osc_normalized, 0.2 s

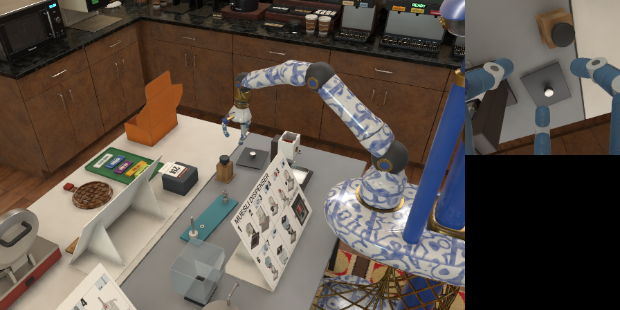R 654 -111 994, 13 1 -99, 69 -71 8, 66, tips 0 -41 147, 35 20 147, -35 20 147. Base. Camera 41 1149 1924, 36 -72 -59, -90 -44 -2

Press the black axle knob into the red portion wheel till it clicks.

[0.160, 0.081, -0.134, 0.024, 0.014, -0.193, 0.08, 0.000, 0.000, 0.000, 0.000, 0.000, 0.000, 0.000, 0.000, 0.000, 0.000, 0.000, 0.000]
